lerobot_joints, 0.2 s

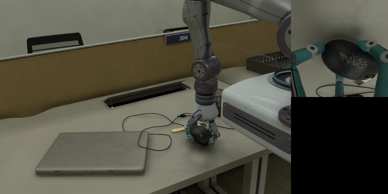R joints -17 63 131 -14 17, 307 78 29, 1 0 -100, 100 1 1, 56, tips 0 -32 118, 31 18 120, -32 18 120. Torso joints 675. Camera -323 547 500, 85 -37 -38, -43 -90 -6
{"j1.pos": -17.3, "j2.pos": 62.6, "j3.pos": 130.6, "j4.pos": -13.6, "j5.pos": 16.8, "grip.pos": 47, "thumb_x.pos": 0.0, "thumb_y.pos": -31.9, "thumb_z.pos": 117.9, "index_x.pos": 31.2, "index_y.pos": 18.0, "index_z.pos": 120.3, "middle_x.pos": -31.6, "middle_y.pos": 18.3, "middle_z.pos": 120.4, "t1.pos": 675.5}

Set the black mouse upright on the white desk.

{"j1.pos": -13.6, "j2.pos": 63.5, "j3.pos": 132.7, "j4.pos": -16.5, "j5.pos": 13.0, "grip.pos": 35, "thumb_x.pos": 0.0, "thumb_y.pos": -28.3, "thumb_z.pos": 117.3, "index_x.pos": 11.3, "index_y.pos": 13.5, "index_z.pos": 115.2, "middle_x.pos": -12.3, "middle_y.pos": 12.9, "middle_z.pos": 115.3, "t1.pos": 675.5}
